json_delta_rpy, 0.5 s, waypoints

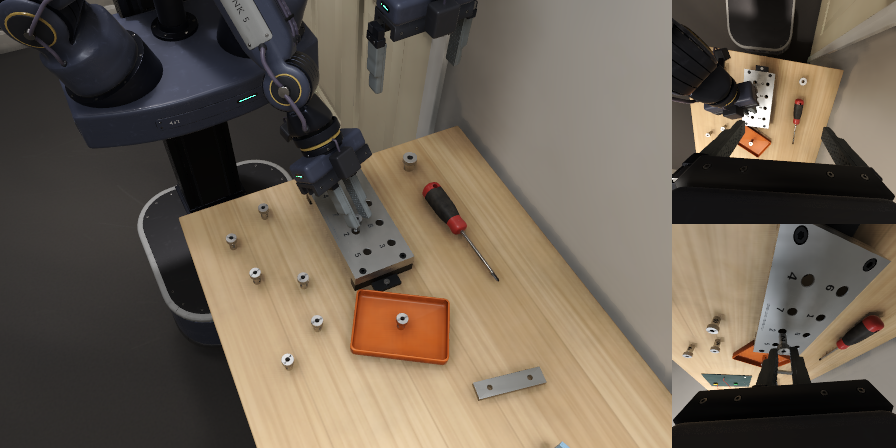R 515 104 882, 56 18 -81, -31 95 0, 17. L 470 209 1087, 0 0 -100, 0 100 0, 110. Camera 947 -161 1567, -51 27 -81, 47 89 0

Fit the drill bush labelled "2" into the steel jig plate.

{"right": {"position": {"x": 0.4, "y": -0.8, "z": -7.4}, "grip": 0.00}, "left": {"position": {"x": -0.1, "y": -0.2, "z": 0.1}, "rotation": {"roll": 0.1, "pitch": -0.1, "yaw": 0.0}}}
